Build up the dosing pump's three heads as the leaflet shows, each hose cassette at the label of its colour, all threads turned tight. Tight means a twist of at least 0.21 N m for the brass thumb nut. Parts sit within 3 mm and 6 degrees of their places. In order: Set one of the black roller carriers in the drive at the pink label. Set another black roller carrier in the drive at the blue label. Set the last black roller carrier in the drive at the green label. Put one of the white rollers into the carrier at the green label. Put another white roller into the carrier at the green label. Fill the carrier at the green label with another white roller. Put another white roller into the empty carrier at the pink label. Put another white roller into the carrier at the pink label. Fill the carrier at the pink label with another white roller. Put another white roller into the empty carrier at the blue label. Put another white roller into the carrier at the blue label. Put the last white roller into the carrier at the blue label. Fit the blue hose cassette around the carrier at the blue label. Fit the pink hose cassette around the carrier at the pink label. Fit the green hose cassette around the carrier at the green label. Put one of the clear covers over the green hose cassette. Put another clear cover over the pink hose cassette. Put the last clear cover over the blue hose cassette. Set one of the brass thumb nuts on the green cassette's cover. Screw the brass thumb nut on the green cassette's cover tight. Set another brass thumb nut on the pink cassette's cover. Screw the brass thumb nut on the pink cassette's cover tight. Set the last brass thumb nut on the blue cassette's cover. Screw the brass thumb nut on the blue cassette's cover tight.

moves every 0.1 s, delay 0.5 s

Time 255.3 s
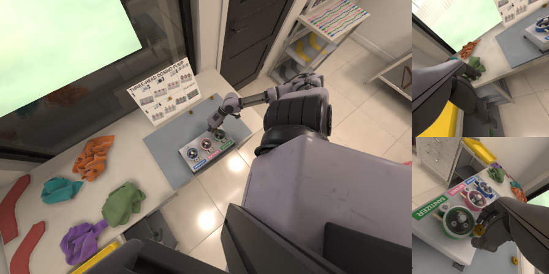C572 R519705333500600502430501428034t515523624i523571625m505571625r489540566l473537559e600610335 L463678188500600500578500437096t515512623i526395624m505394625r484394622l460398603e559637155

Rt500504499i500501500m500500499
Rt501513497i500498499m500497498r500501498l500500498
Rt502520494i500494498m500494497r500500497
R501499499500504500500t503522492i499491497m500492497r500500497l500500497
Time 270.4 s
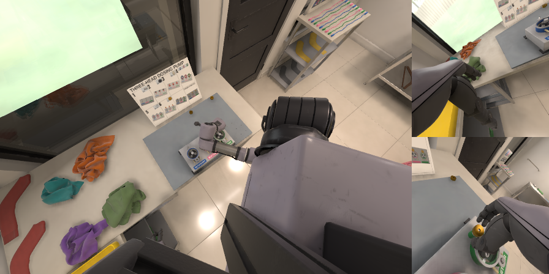C572 R519705333500600500562500579041t515520624i523575625m505575625r489540562l473538556e574649272 L463678188500600500578500437096t515512623i526395624m505394625r484394622l460398603e559637155

R500500500500490500500
R500500500500471500500t500506499i500497500m500497499
R501501500500457500500t500501500i500499500m500498500
R502500500500452500500t500503500i500499500m500498500
R501499500501461501500t501508499i500496499m500495499r500500498l500500498
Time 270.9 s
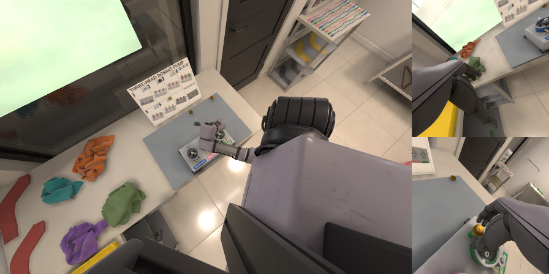C572 R519705332500600500562500579038t515520624i523573625m505573626r489540566l473538559e574649272 L463678188500600500578500437096t515512623i526395624m505394625r484394622l460398603e559637155

R500499500500480501500t500501500i500499500m500499500r500500501l500499500
Rt500497500m500501500r500500501l500500501
Rl500500501
Rt500502500i500498500m500497500
